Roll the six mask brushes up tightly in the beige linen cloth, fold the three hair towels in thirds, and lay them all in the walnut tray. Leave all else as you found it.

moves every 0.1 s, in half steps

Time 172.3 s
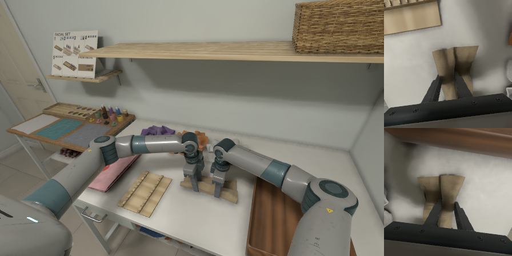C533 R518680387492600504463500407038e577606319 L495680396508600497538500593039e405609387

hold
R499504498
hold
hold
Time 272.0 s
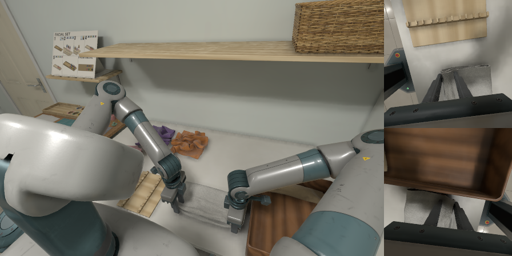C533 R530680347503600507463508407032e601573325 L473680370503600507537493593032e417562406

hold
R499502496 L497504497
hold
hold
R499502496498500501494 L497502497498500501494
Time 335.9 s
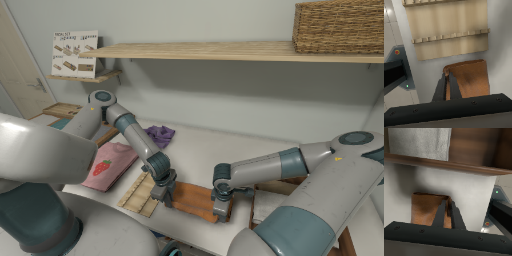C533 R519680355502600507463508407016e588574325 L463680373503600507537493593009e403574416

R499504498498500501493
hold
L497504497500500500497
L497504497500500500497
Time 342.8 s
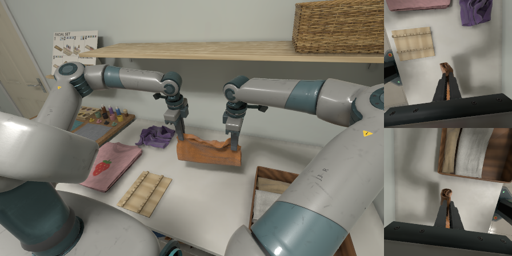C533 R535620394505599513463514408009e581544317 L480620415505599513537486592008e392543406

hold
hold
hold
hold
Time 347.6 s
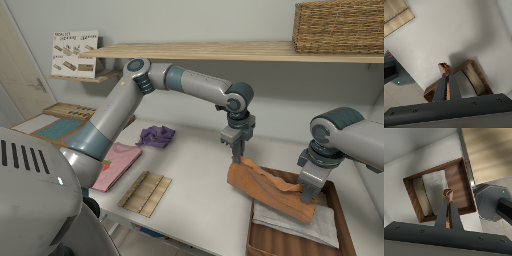C533 R575620333510599510428514432008e584544243 L535620375510599510573486568008e451543404

hold
hold
hold
hold
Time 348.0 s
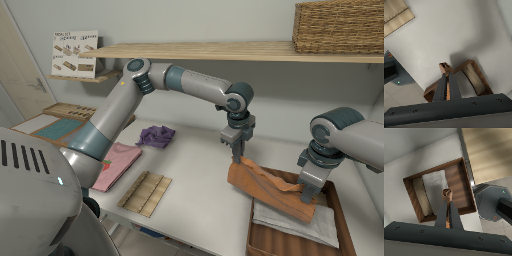C533 R575620333510599510428514432008e584544243 L535620375510599510573486568008e451543404

R509498505500498500500 L504498501500498500500
R520498514500494500500 L511498505500494500500
R536498523500490500500 L522500509500490500500
R548500531500488500500 L530500512500488500500
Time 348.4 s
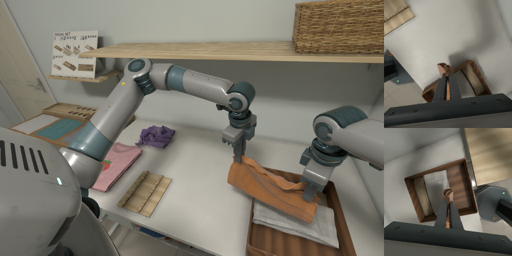C533 R578620334510599510430514430008e585545244 L536619376509599510571487570008e453544404

R559498536501484499500 L537500513500486500500
R566498543501482499500e504520537 L541500514501482499500
R574498547501480499500 L546500516501480499500
R578498551501480499500 L549500518501478499500
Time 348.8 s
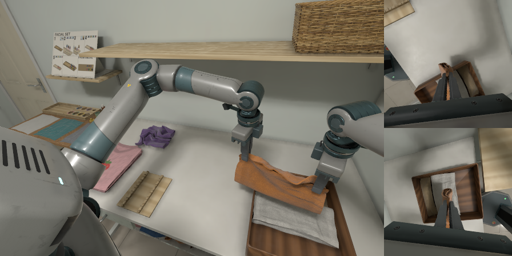C533 R588620341508599511437514424008e585548249 L543620378508599511564487576008e458545401

R581500554500478497500 L553500520501478499500
R581500557500476497500 L556500519501476499500e550512470
R581500557500476497500e495530569 L556500517501476499500e553512467
R578500557501476499500e492530572 L554500515501478499500e553514467
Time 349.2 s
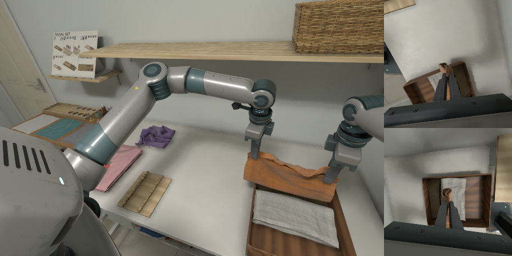C533 R602621350507599511447513416008e586553258 L553620382507599512553486584008e466546397

R575498554501478499500e488530574 L553500514501478499500e553518467
R570498552501480499500e485532577 L550500514500480497500e550520467
R562498548501482499500e481532578 L547500514500480497500
R554498542500484497500 L541498511500482497500
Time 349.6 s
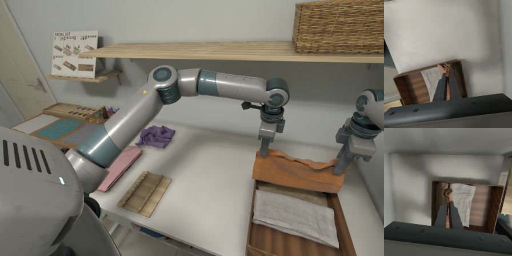C533 R615621359505599512457513411008e583558270 L562621384506599512543486589008e474549392

R545498534501486496500 L534498510501486499500
R533498526501488496500 L526498508500488500500
R520498516 L514498505
hold
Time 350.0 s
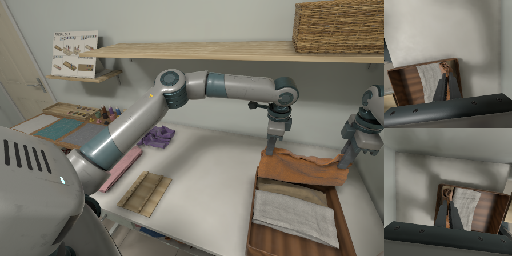C533 R621621364505599513464514408008e581561278 L567621386505599513537487592008e479551388

R501496501
hold
hold
R496498499500498500500
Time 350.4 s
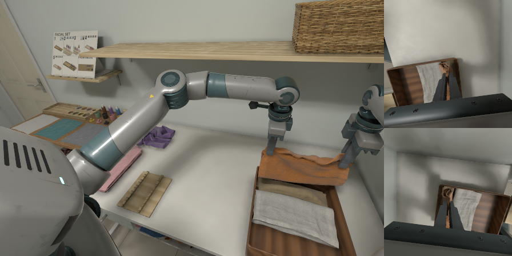C533 R622621365505599513464514408008e581561279 L567621386505599513536486592008e479551388

hold
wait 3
R496496499
L496496499
R496496499
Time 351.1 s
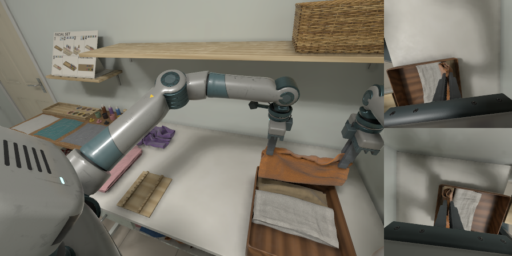C533 R622621365505599513465514408008e581561279 L567621386505599513536486592008e479551388

hold
R496496499 L496498499
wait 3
R496510496 L497506500
R493524493 L497516500
R493540490 L497528500
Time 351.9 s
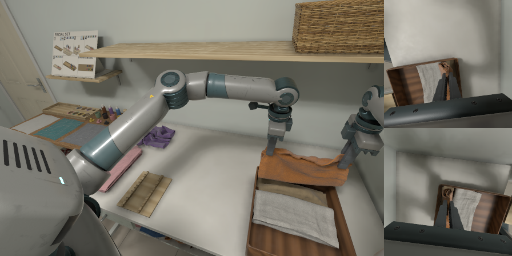C533 R621622364505599513465514408008e581562278 L567622386505599513536486592008e479551388

R493546487 L497536500
R492552485 L496540499
R492556485e514524488 L496544499
R491558483 L496548499
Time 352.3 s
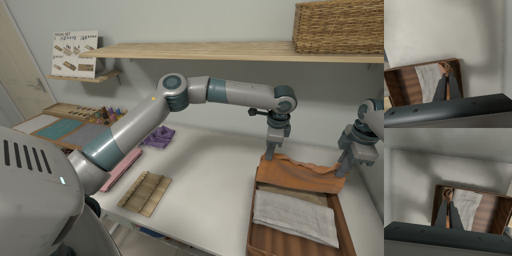C533 R621631362505599513465514408008e584565274 L567628385505599513536486592008e479554390

R491560483 L496552499e510526504
R490562482 L494554497
R491562483 L496556496
R490558482 L494558489501498499500
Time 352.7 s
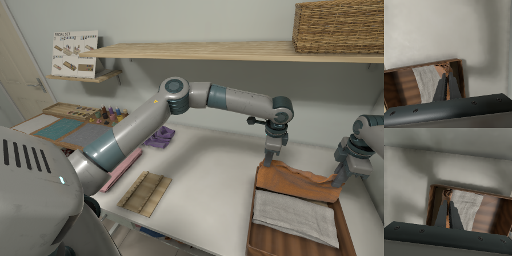C533 R620641360505599513465514408008e587569270 L567637385505599513536486592008e480558391

R490554482504500498500 L491560486504498498500
R489550479508500497500 L487558476507498496500
R489546476511500497500e517518456 L485554467510500495500e508510497
R488542469513498495500 L480552457513500495500
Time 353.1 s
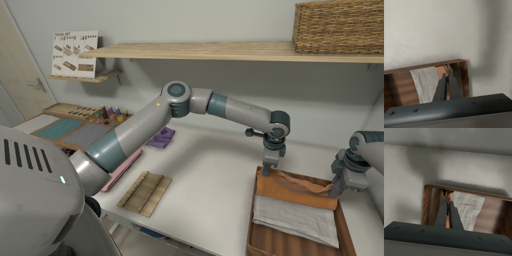C533 R619650357506598517464518408008e590573264 L566647382506599516535483592008e481561392

R485542464514498494500 L477550451514500494500
R482540458514500494500 L476548447515500492500
R480538457515500495500 L474544446515500492500
R482534458515500495500 L476540444514500494500
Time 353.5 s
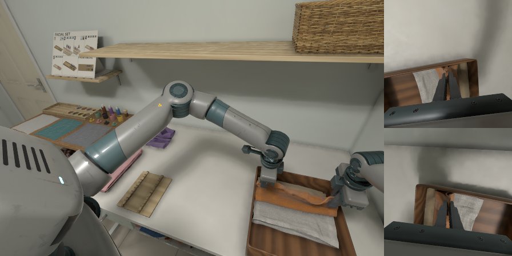C533 R616658350509597524465526410008e593575252 L562656374510596524535474590008e483560389

R483530459514498494500 L476536447513500495500e526498469
R482528461513498495500 L477534451513500495500e526496467
R482524464513500495500 L477530454511500497500
R483522465511500497500 L477528457510500495500
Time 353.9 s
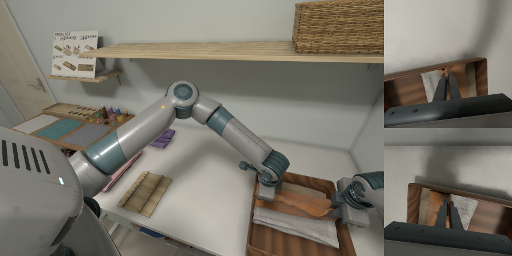C533 R614663344512594531467534412008e595577241 L559662365512594532534466588008e486559384

R486520468508500497500 L478526460508500497500
R489518471508500497500 L478524465507498498500
R489514473 L481518468507498498500
R489510476506500497500e500504470 L482514472
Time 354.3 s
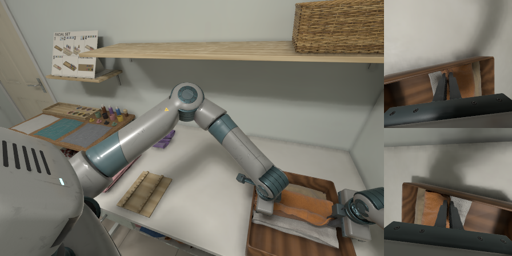C533 R613666339514592536467538414008e596580233 L557666359514592536533462586008e490559380

R491506480506500497500 L484512476504500498500
L487508485
R496500493
hold
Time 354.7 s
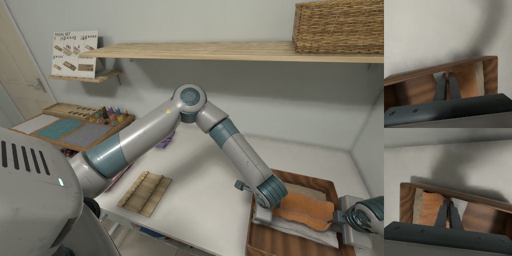C533 R612668336515591538467541415008e596580230 L555668356515592537533460585008e491560378

hold
hold
R497498497496500502503 L493498499497500503504
R496498493492500503515 L493498496493500504515
R494496492487500505500 L493498493487500505500
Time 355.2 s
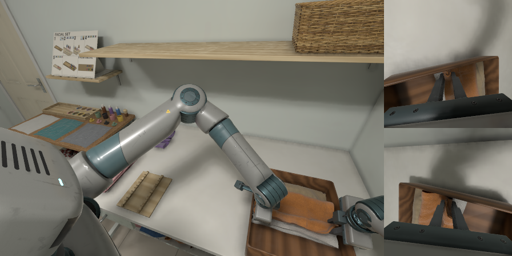C533 R612668336514592536467539414023e595579230 L555668355514592536534461586023e491560379

R493496490485500505511 L494498492485500505511
R493498490485500505500 L495498490485500505500
R493498490486500506511 L494498489486500506511
R493498490486500506500 L494496489486500506500
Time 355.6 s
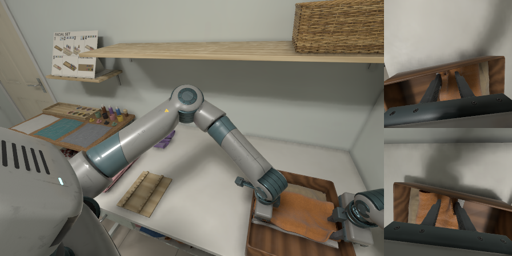C533 R611668334511595529466531411045e595578234 L554668354511595528535469589045e489562382

R494496489486500506500 L494496489486500506500
R492496482485500505500 L491498486486500506500
R489498476485500505500 L488498481485500505500
R485498469485500505500 L488498475485500505500
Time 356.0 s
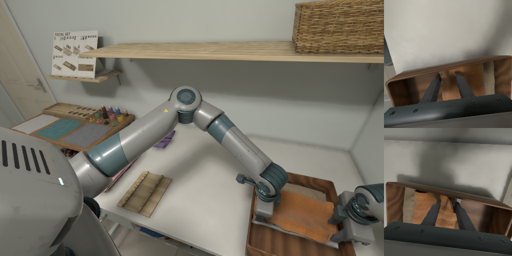C533 R610668332508598521465522409045e595577236 L553668352508598521536478591045e488564385

R483498465483500506500 L486498471483500506500e495514511
R482496464482500508500 L486498468482500508500e496514510
R485498464480500506500 L486498468480500506500
R483498465480500506500 L486498471480500506500
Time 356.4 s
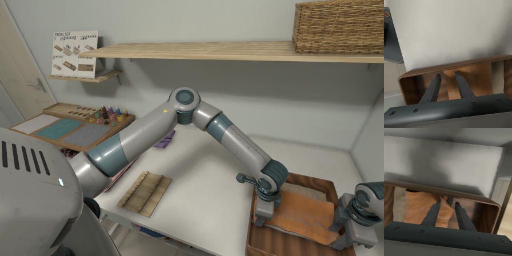C533 R608668326504599511464512407045e595576237 L551668347504599511536488593045e487565386

R485496467483500506500 L486496474483500506500
R487482476e497486506 L488484481
R491464483 L494466486
R494444495 L497446494
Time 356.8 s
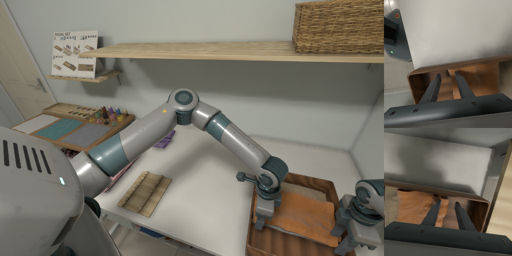C533 R606666321501600504464504407045e595574237 L550666343501600504536496593045e486566388

R496430504 L501432501
R498422517 L507422513501500499500
R499420527501500499500e491464524 L513420524e487462496
R501422537 L519422532
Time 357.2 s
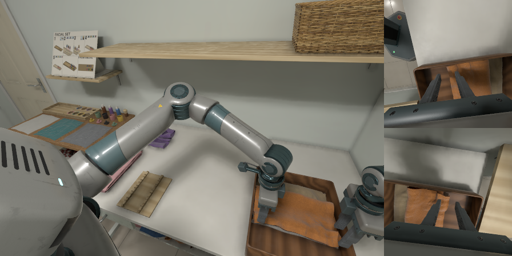C533 R606654323501600504464504407045e594569238 L551654344502600504536496593045e483560388

R504428542 L521430536
R504442542 L521442536
R504456539 L518456533
R502474527 L511472524501500499500
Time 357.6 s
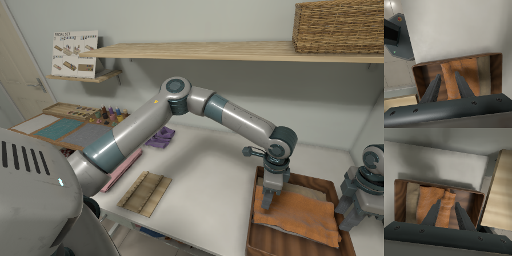C533 R607644330502600505464505407045e592564243 L555644350502600504536496593045e482557388

hold
hold
R497496500
hold
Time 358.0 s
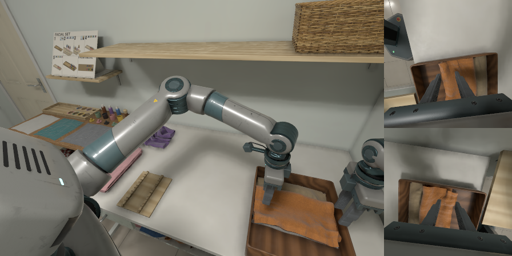C533 R607643332502600505464505407045e592564245 L556643352502600505536495593045e481556388

hold
hold
hold
B499506505
B498516513
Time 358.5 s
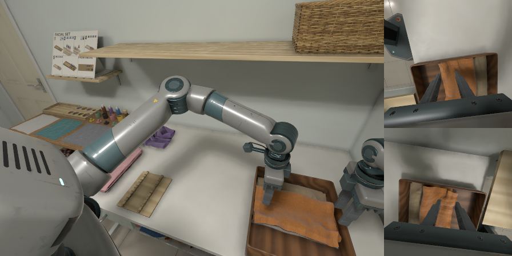C533 R607643333501600505465505407045e591564246 L555643352502600505536495593045e480556389

L494498503 B496528523
B494539531
B492550540
B491558546
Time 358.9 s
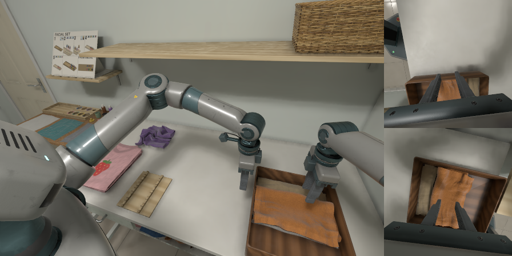C533 R588643356501600505473505404045e580563269 L535643372501600505528495596045e457556402

L496498498500500500500 B490563552
B489566555
B488568557
B488568556
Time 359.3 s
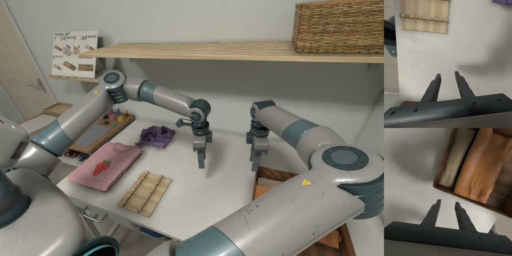C533 R556643390500600505486505401045e556564307 L501643398501600505515495599045e414556419

B488566554
B489561550
B491555545
B493546539
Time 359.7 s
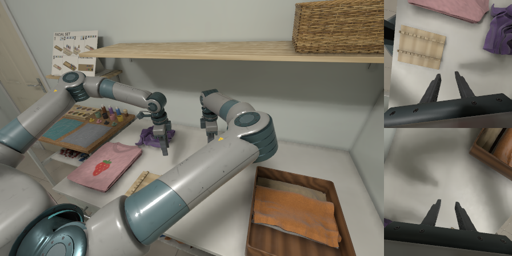C533 R508642425500600505502505400045e527564339 L453643424500600505498495600045e371556429

B495536530
B496524521
L505498496 B498513511
hold
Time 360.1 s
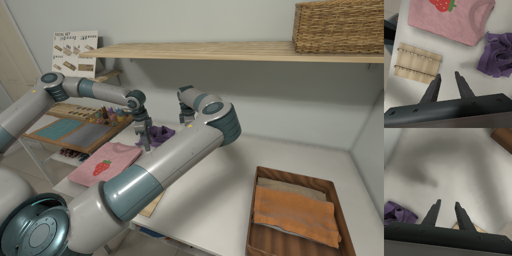C533 R488642437500600505509505401045e513564352 L433643432500600505492495600045e351556432

hold
hold
hold
hold
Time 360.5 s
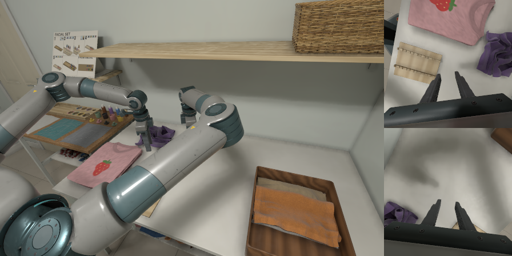C533 R490643437499600505509505401045e513564352 L435643432499600505492495600045e351556432

hold
hold
hold
hold
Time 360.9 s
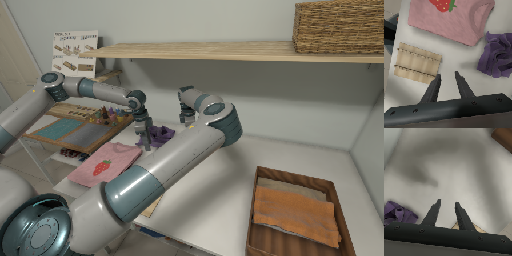C533 R489643437499600505509505401045e513564352 L434643432500600505492495600045e351556432

hold
hold
R482498509500504500500 L485498512500504500500
R467500521500506500503 L474498527500506500497
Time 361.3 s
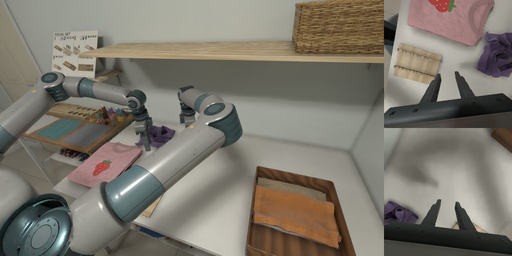C533 R488643437499600505508505400045e513564352 L433643433499600505493495600045e351556432

R449502534500510500500 L461500543500510500500
R440504544497512499500 L451502553497512499500
R432506551497516499500e446502567 L446504561498516501500
R427510555498516501505e440506574 L443508564498516501496
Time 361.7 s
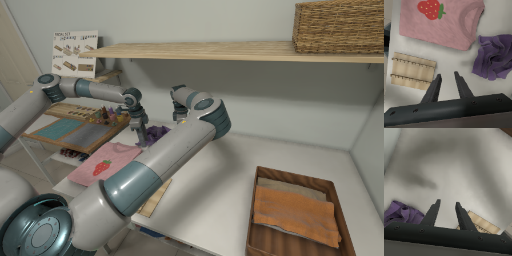C533 R479644445500600504501504400053e507564361 L426643442500600504500496600037e343558435

R422516559500518500500e435508576 L441510569498518501500
R421520562500518500503e429514578 L440512574498518501500
R418524565500520500500 L438516579498520501500
R416528566498520501500 L437520582498520501496e453530518
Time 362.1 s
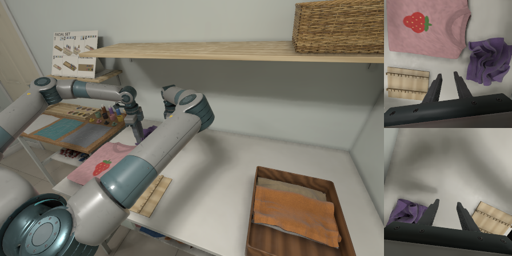C533 R466647455500600503490503401056e496565372 L417646454500600503511497599033e335562439

R417532568498520501500 L437524582500520500500e455532517
R417534568498520501505 L437524583500520500497e461532515
R420538565500520500500 L441528580500520500500e467538515
R423540563500520500500 L444534577498518501500e473542512
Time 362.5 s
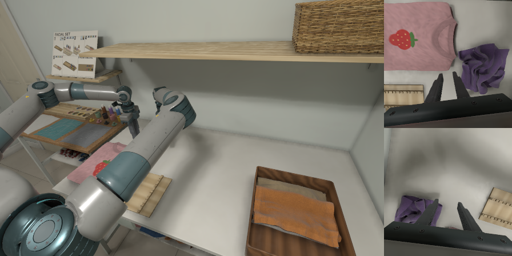C533 R453654467500600501479501402061e482570385 L407650468500600502522498598031e327567441

R430546558499518498500 L448538573498518501500e479546512
R436548556499518498504 L455542566498518501497e489544511
R444550549500516500500 L461546560500516500500
R452550542500516500500 L468548551500516500500
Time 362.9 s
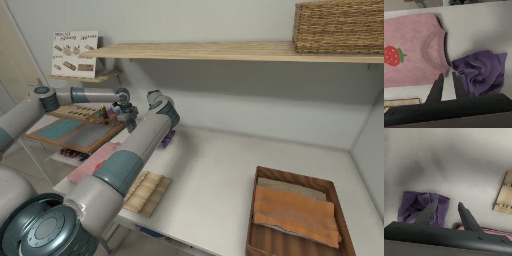C533 R442662476500600500469500405065e467578394 L399658479500600500531500595028e323573443

R463550531500514500500 L476548539500514500500
R472546523500512500500 L485544529500512500500
R483532513 L493532515
hold
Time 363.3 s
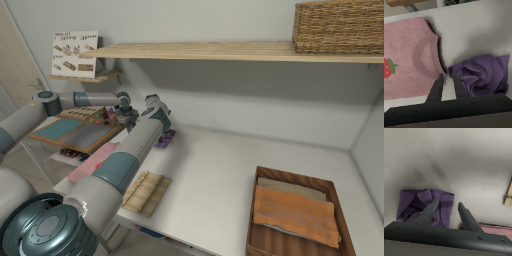C533 R438669480500600499463499407065e457586398 L396664484500600499537500593028e323579444

hold
hold
L499496498
R501498497
L500498500
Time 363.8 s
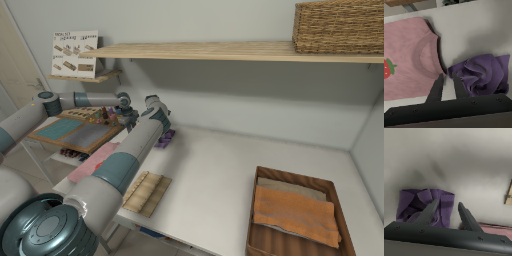C533 R438669481500600500463500407065e457587398 L396665484500600500537500593028e323580444

L502496499
hold
hold
hold
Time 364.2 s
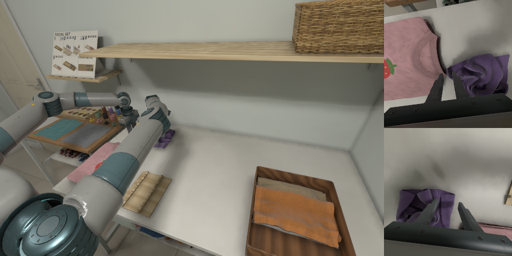C533 R438669481500600500463500407065e456587398 L397665485500600500537500593028e323580444

R500506494 L500506500
R498516490 L500514500
R498526488 L501522502
R498530488 L503524501
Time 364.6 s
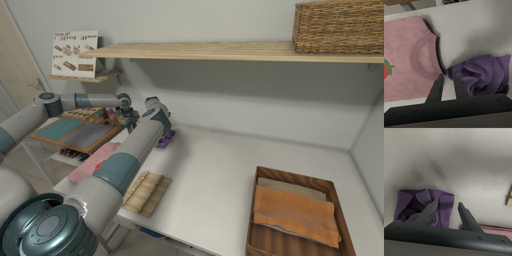C533 R437672480500600500463500407065e457588398 L397667485500600500537500593028e323581444

R498530488 L503526503
R500526487 L501526502
R502518493 L501524504
R504510499 L501520502500500500497e515514499
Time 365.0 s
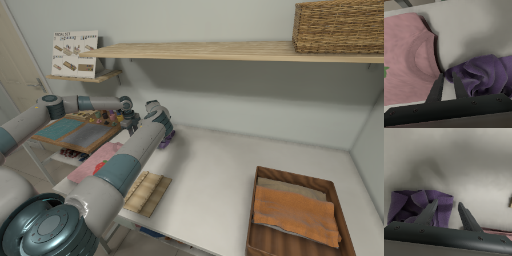C533 R437677479500600500463500407065e459590398 L397672486500600500537500593027e325584444

R504504505 L501516502
R503502507 L500514500
R502506506 L501516502502500499497
R501508502 L501516502502500499495
